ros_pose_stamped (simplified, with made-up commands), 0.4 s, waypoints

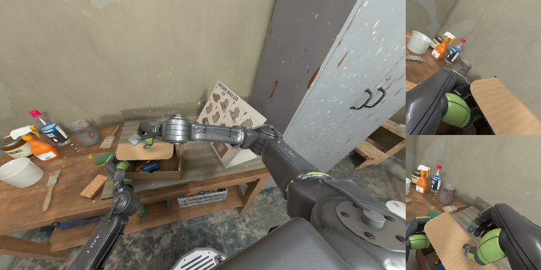R 519 26 286, 25 39 -88, 92 18 34, 23, tips 16 28 125, 21 66 126, 4 66 125, -13 66 121, -27 68 109. L 569 117 204, 87 -46 -17, -49 -86 -14, 14, tips 22 -34 123, 21 -65 126, 3 -61 125, -12 -56 120, -28 -59 110. Base. Head -24 43. Camera 99 -33 661, 67 -30 -68, -41 -91 0
right_pose: {position: {x: 0.5194, y: 0.0262, z: 0.2862}, orientation: {x: -0.594, y: -0.768, z: -0.239, w: 0.022}}
right_gripper: {position: 0.0227}
right_thumb: {thumb_x: 0.0160, thumb_y: 0.0281, thumb_z: 0.1245}
right_index: {index_x: 0.0209, index_y: 0.0658, index_z: 0.1255}
right_middle: {middle_x: 0.0038, middle_y: 0.0658, middle_z: 0.1254}
right_ring: {ring_x: -0.0128, ring_y: 0.0661, ring_z: 0.1215}
right_little: {little_x: -0.0274, little_y: 0.0684, little_z: 0.1094}
left_pose: {position: {x: 0.5694, y: 0.1175, z: 0.2045}, orientation: {x: 0.726, y: -0.239, z: 0.636, w: 0.111}}
left_gripper: {position: 0.0142}
left_thumb: {thumb_x: 0.0215, thumb_y: -0.0338, thumb_z: 0.1234}
left_index: {index_x: 0.0206, index_y: -0.0646, index_z: 0.1262}
left_middle: {middle_x: 0.0033, middle_y: -0.0613, middle_z: 0.1252}
left_ring: {ring_x: -0.0120, ring_y: -0.0557, ring_z: 0.1197}
left_little: {little_x: -0.0279, little_y: -0.0595, little_z: 0.1098}
base: {forward: 0.0000, left: 0.0000, turn_left: 0.000}
head: {pan: -0.418, tilt: 0.749}

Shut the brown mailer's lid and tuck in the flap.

right_pose: {position: {x: 0.5197, y: 0.0261, z: 0.2857}, orientation: {x: -0.594, y: -0.768, z: -0.240, w: 0.022}}
right_gripper: {position: 0.0233}
right_thumb: {thumb_x: 0.0139, thumb_y: 0.0280, thumb_z: 0.1245}
right_ring: {ring_x: -0.0128, ring_y: 0.0661, ring_z: 0.1214}
right_little: {little_x: -0.0275, little_y: 0.0686, little_z: 0.1094}
left_pose: {position: {x: 0.5697, y: 0.1171, z: 0.2050}, orientation: {x: 0.726, y: -0.239, z: 0.636, w: 0.112}}
left_gripper: {position: 0.0200}
left_thumb: {thumb_x: 0.0159, thumb_y: -0.0297, thumb_z: 0.1244}
left_index: {index_x: 0.0206, index_y: -0.0653, index_z: 0.1257}
left_middle: {middle_x: 0.0043, middle_y: -0.0648, middle_z: 0.1251}
left_ring: {ring_x: -0.0122, ring_y: -0.0658, ring_z: 0.1216}
left_little: {little_x: -0.0279, little_y: -0.0664, little_z: 0.1088}
base: {forward: 0.0001, left: 0.0000, turn_left: 0.000}
